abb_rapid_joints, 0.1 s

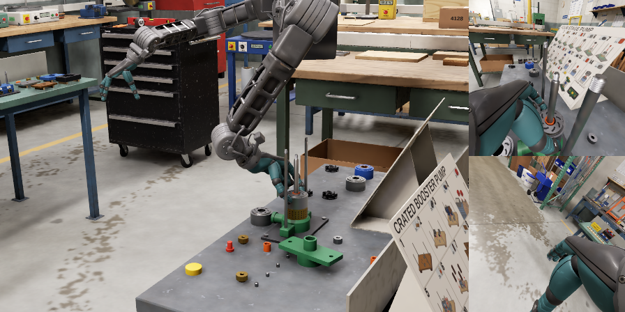R joints 67 44 -79 99 -138 67 -119, 612 -174 207, 0 0 -100, 100 0 0, 96, tips 15 -12 123, 21 106 124, 4 106 125, -13 107 122. L joints 5 98 -61 102 107 -82 -113, 87 555 98, -50 33 -80, 54 84 0, 41, tips 15 -9 124, 15 -84 125, 7 -45 63, -10 -43 56. Torso joints 387. Base. Camera 277 2028 663, -3 -95 -30, -100 4 -2
T_ROB_R: MoveAbsJ [67.4,44.4,-79.2,99.1,-138.4,66.8,-119.0], vmax, fine, tool0;
T_ROB_R: g_MoveTo 96.0;
T_ROB_R: Set_thumb [14.9,-12.0,123.1];
T_ROB_R: Set_index [21.1,105.6,124.2];
T_ROB_R: Set_middle [3.9,106.3,125.3];
T_ROB_R: Set_ring [-12.5,106.7,121.6];
T_ROB_L: MoveAbsJ [5.1,97.5,-60.7,101.7,107.2,-81.7,-113.4], vmax, fine, tool0;
T_ROB_L: g_MoveTo 41.0;
T_ROB_L: Set_thumb [15.0,-8.7,124.4];
T_ROB_L: Set_index [14.6,-84.0,125.5];
T_ROB_L: Set_middle [6.6,-45.4,63.2];
T_ROB_L: Set_ring [-10.2,-43.3,55.8];
Set_torso [386.7];
Set_base [0.0,0.0,0.0];

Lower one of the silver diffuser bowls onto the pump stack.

T_ROB_L: MoveAbsJ [6.4,97.0,-58.7,103.1,107.2,-84.2,-110.7], vmax, fine, tool0;
T_ROB_L: g_MoveTo 47.5;
T_ROB_L: Set_thumb [15.0,-3.1,124.4];
T_ROB_L: Set_index [14.6,-89.6,125.4];
T_ROB_L: Set_middle [6.6,-43.2,71.1];
T_ROB_L: Set_ring [-10.2,-40.0,62.7];
Set_base [-0.1,-0.2,0.0];
